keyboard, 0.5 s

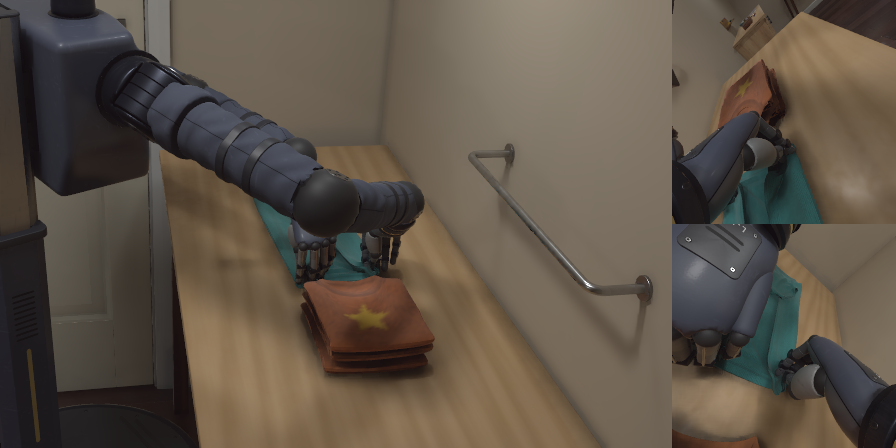R 128 845 1469, -1 100 2, -16 -2 99, 0, tips 12 56 117, 22 54 125, 1 57 126, -13 49 122, -28 52 109. L -1 846 1425, 1 100 -2, -33 2 94, 0, tips 14 -54 122, 23 -51 126, 4 -46 125, -13 -47 122, -28 -48 110. Camera 864, 3 46 89, 100 -7 0

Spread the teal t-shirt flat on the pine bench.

R> r11 w2 k1 thumb 0 2 0 middle 0 -1 0 little 0 -1 0 L> r12 w3 k1
